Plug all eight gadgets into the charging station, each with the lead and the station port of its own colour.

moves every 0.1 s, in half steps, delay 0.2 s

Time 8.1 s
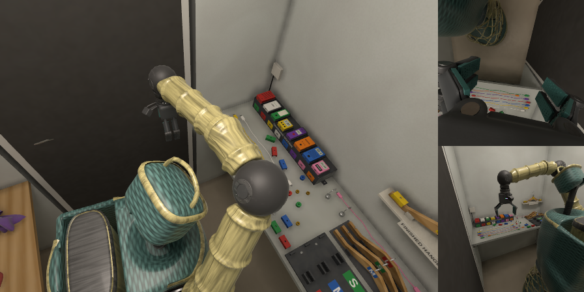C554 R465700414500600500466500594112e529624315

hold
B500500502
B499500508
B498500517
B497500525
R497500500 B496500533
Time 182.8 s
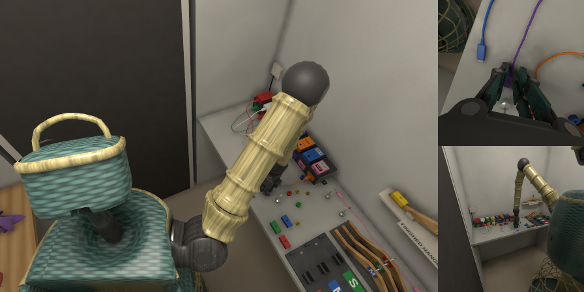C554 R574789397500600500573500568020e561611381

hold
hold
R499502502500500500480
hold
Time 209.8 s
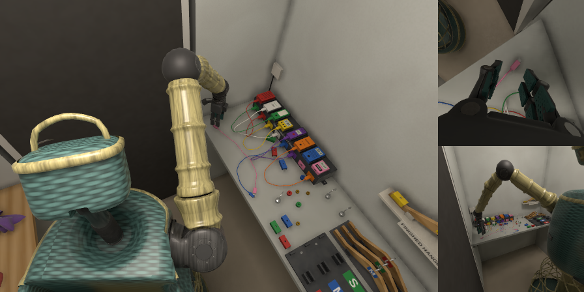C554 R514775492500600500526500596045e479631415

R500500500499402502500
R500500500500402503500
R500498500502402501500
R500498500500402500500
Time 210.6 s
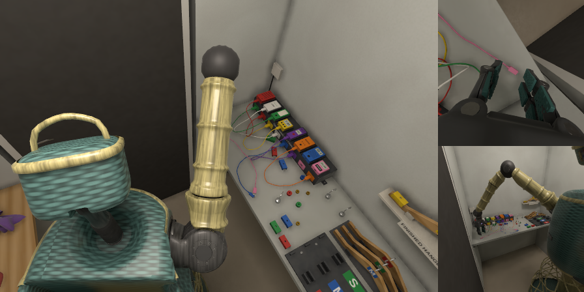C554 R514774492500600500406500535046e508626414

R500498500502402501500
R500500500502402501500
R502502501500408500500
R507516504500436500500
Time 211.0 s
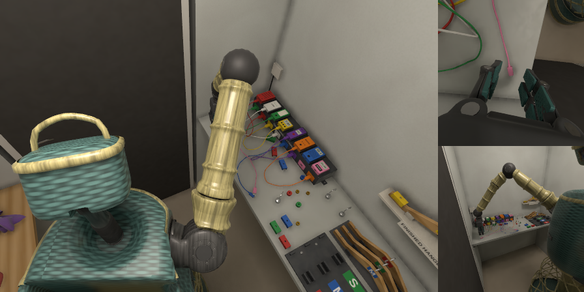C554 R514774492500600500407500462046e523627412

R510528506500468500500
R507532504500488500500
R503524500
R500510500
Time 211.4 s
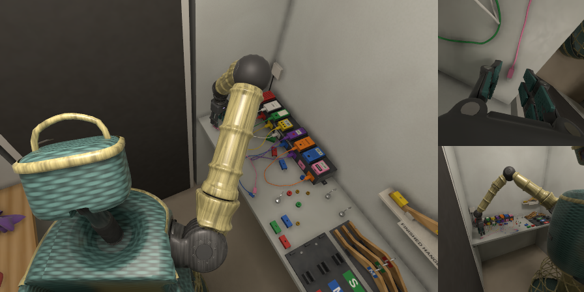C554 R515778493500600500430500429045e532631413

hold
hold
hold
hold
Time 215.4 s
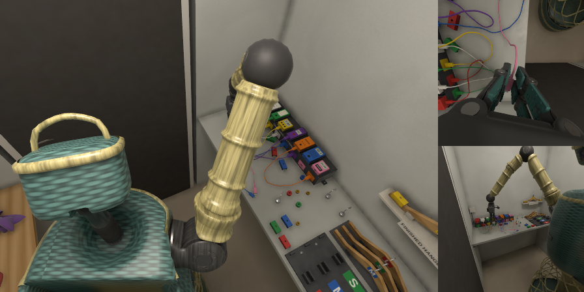C554 R533741459500600500401500486013e533596378

R562486411498532499500
R562486411498532499500
R562486411498532499500
R564486412498534499500
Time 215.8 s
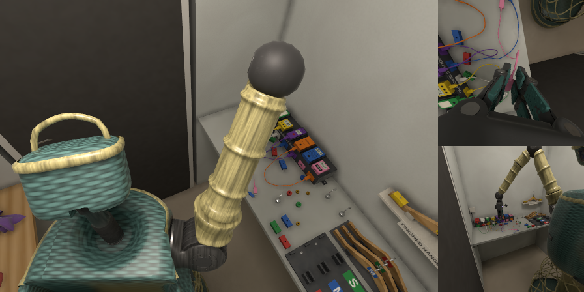C554 R546737440500600500400500510013e535588364

R569490419498534499500
R576496426498532499500
R585500433498532499500
R590506443498532499500
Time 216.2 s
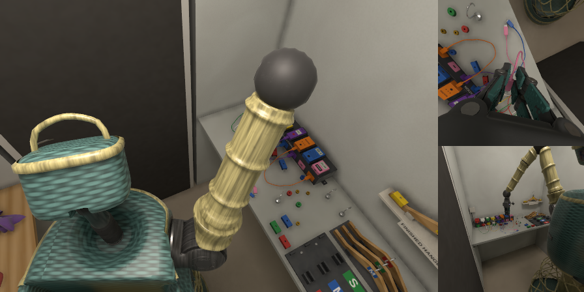C554 R560735422500600501406500534013e536583351

R595512452498532499500
R600516462498532499500
R604522473498532499500e548520509
R603528480498532499500
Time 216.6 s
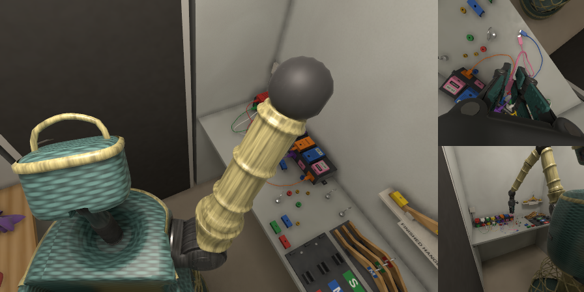C554 R580736410500600500417500555013e543583345

R601538486498532499500
R597548491500534497500
R584562497500532497500
R567578504501532498500
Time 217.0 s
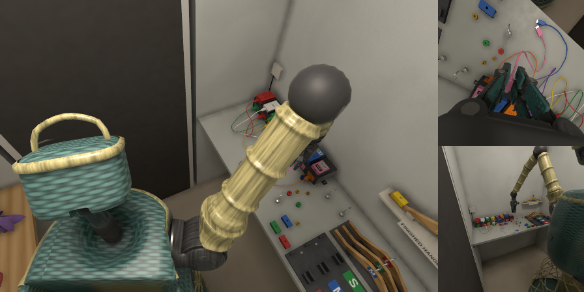C554 R601743406499600500432500574013e554589348

R552586510501528498500
R539584512501520498500
R531568516500512497500
R528550516
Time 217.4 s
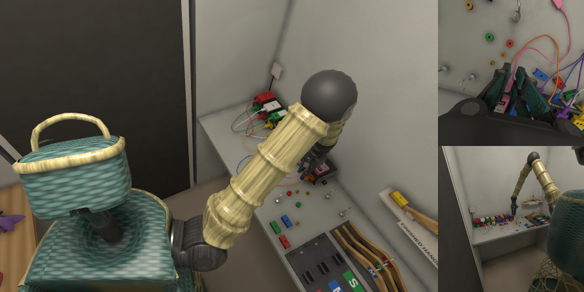C554 R615759407499600500450500587013e566600359

R522532514501502498500
R516516509
R513504506
R509500505
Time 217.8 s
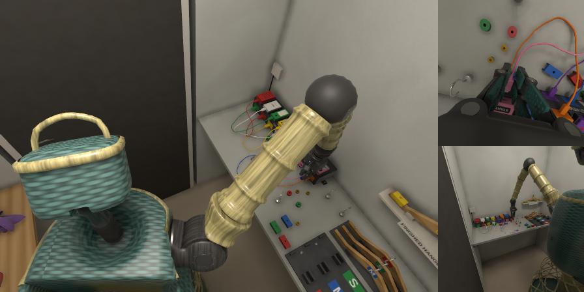C554 R621769410500600500454500589013e573609367

R503498503
hold
R500498500
hold
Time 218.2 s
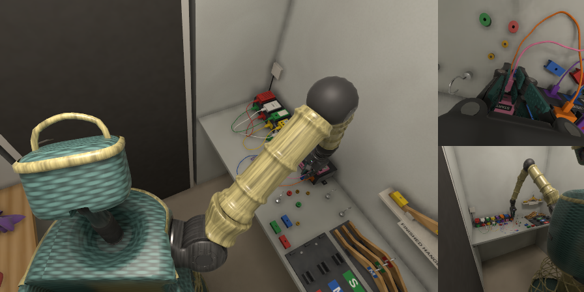C554 R623770411500600500454500589013e574610367

hold
R506502505
R514502512
R514502512
R511500509
R509498505
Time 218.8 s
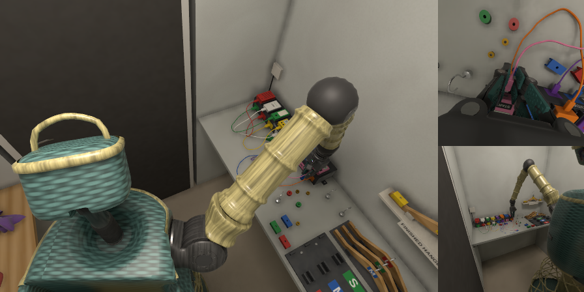C554 R624770412500600500454500589013e575612368

R507498504
R509500505
R513502506
R515500507
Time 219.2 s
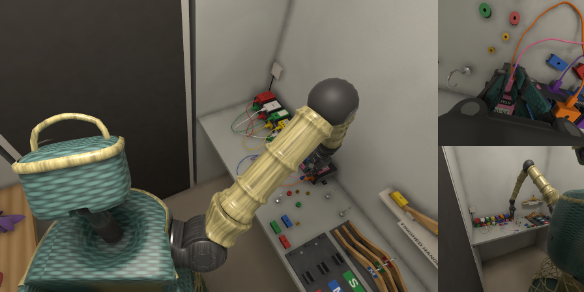C554 R626770413500600500454500589013e576613368

R513500506
R515500507
R512500508
R507500504
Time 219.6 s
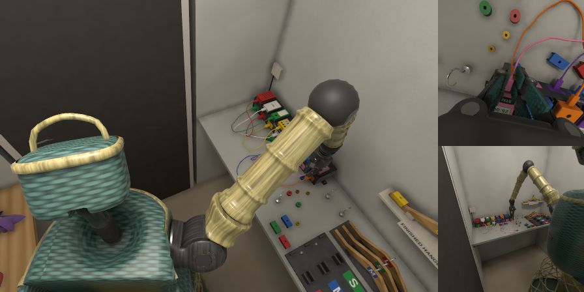C554 R627770414499600499454500589013e577614368

R500500500
R498500499
hold
hold
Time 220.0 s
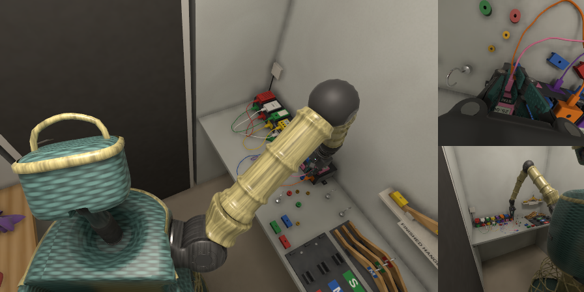C554 R627770414500600500454500589013e576613368

R498498499500500500517
hold
hold
hold
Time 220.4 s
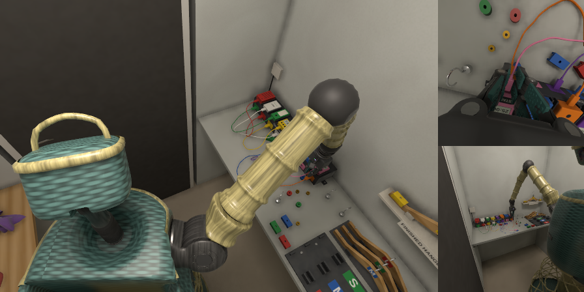C554 R627770414500600500454500589016e576613368

R497486500
R497464500
R485454496500506500516
R458462488500518500500
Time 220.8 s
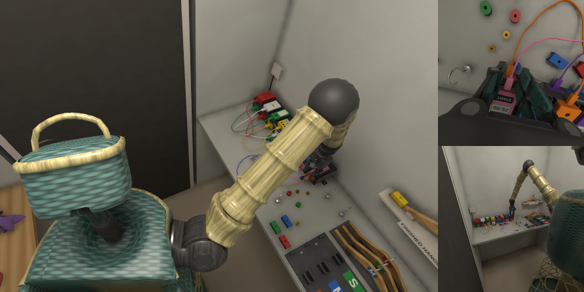C554 R627768414500600500454500589030e576612368

R440478484500530500500e452468504
R439488488500536500500e451474511
R444496489500538500500e450480518
R445498487499538502500e452484522
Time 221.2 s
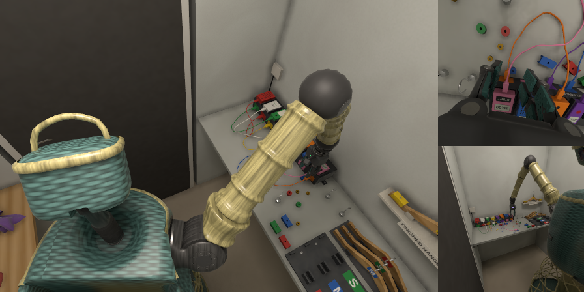C554 R618762411500600500468500595046e568605367

R447498489499538502500e455486519
R445498490500538500500e453486518
R444500489500538500500e453488518
R444500489499538502500e453488518
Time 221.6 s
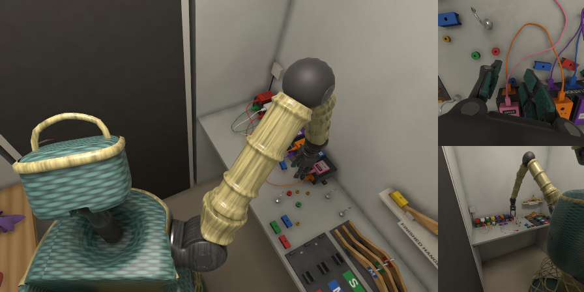C554 R607761409500600500497500600046e557601371

R445500490499538502500
R447500492500538500500
R445500490500538500500
R445500487500536500500
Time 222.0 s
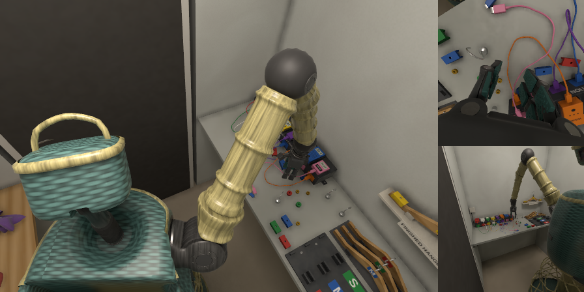C554 R595762407500600500525500597046e547599375

R444500489500538500500
R445500490499538502500
R445500490499538502500
R447500489500538500500
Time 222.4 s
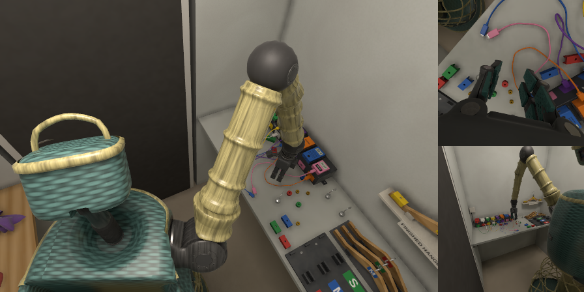C554 R583762405501600500552500586046e536597378

R447502489500538500500
R445506490500538500500
R447514492500538500500
R451522490502538501500
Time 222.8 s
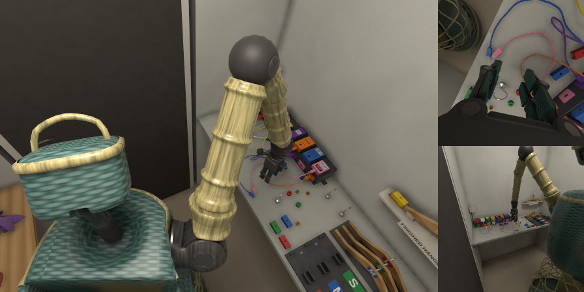C554 R572762402501600499574500568046e525596381

R457530489500536503500
R467538493499538502500
R474548496500536500500
R484558500500532500500
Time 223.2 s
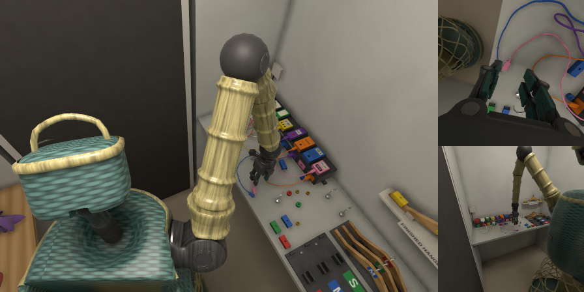C554 R562768400500600499590500544046e520597384

R494554498502522501500
R498538499
R498518499
R497504500500500500500
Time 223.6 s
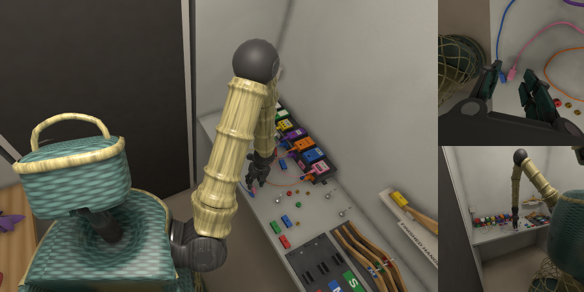C554 R559779400500600499597500525046e529604390

hold
hold
hold
hold
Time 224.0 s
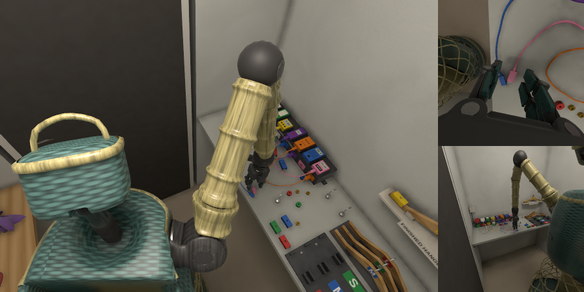C554 R559780400500600500597500525046e532606391

R506516508500504500477
R511532515501508498500
R510540513
R505536507500502500500
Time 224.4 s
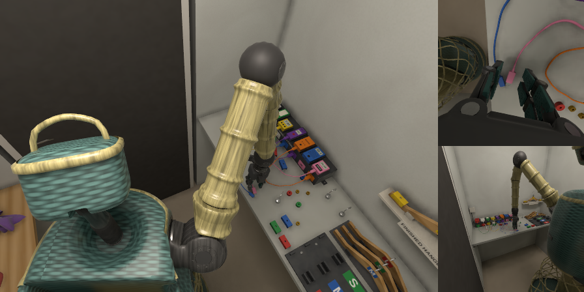C554 R560782401500600500597500523032e534607391

R498528499
R497520497
R500516497
hold
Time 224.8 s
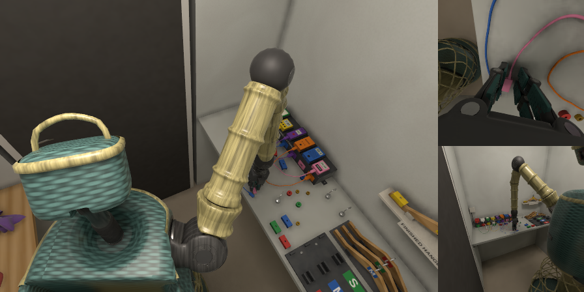C554 R560789402500600499598500522023e541612395

hold
R502506501
hold
R500502500500500500477
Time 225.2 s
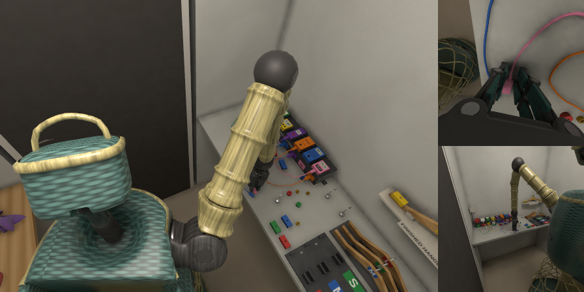C554 R561790402500600500598500522022e544614394

R500502500
hold
hold
R497496500
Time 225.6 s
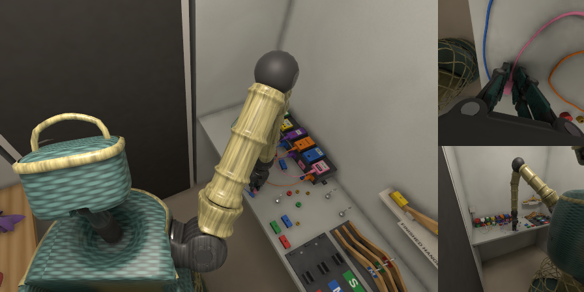C554 R561791402500600500598500522016e545614394

R497468500500494500500
R498436499500486500500
R497426497500474500500
R498436499500466500500
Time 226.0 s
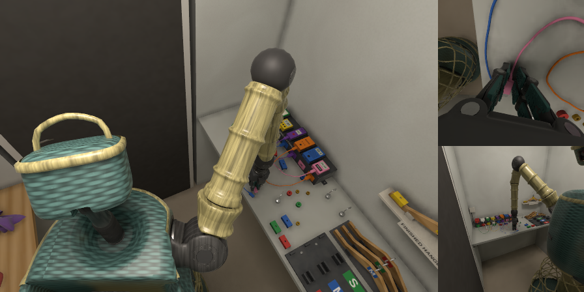C554 R561786403500600500597500525016e541612394

R507446504500462500500
R515448507500460500500
R519450508498460499500
R525454511498462499500
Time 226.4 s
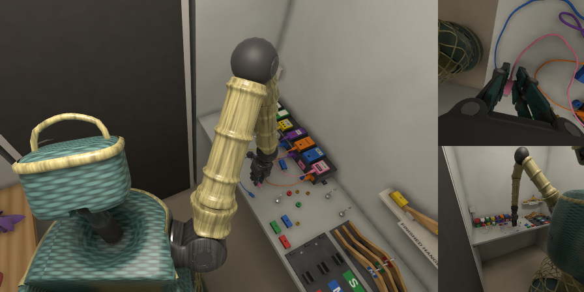C554 R562773403500600500588500548016e527602388

R534464516500462500500
R544474519500462500500
R550484521500460500500
R547490522500460500500
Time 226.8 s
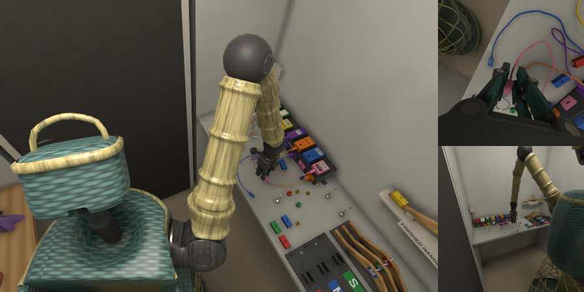C554 R568764406500600500570500571016e523597383

R546494523500462500500
R549498523500462500500
R552500523501462498500
R550500521501462498500
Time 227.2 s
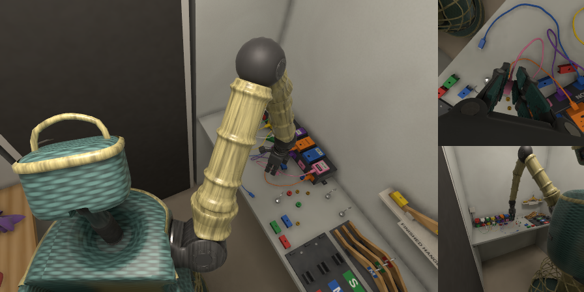C554 R578762410500600500546500589016e530597381

R549502523501462498500
R549504523501460498500
R549508523498462499500
R548510520498462499500
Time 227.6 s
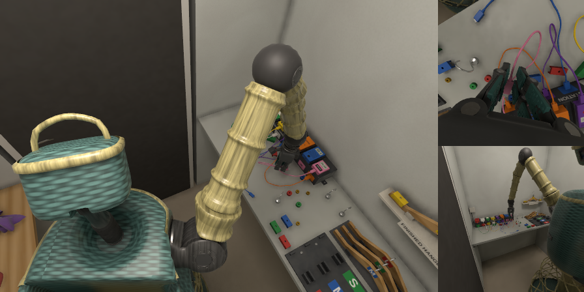C554 R589762415500600500519500598016e540600380

R546516520500462500500e559522492
R543520521501462498500
R540528518501460498500
R533538517501460498500
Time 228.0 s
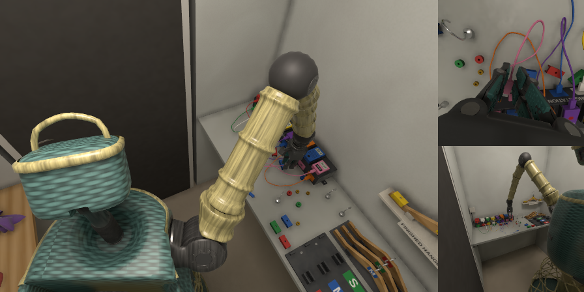C554 R600765420500600499490501599016e551604379

R522548511500462500500
R515554507500464500500
R512556505503476500500
R513552506503488500500
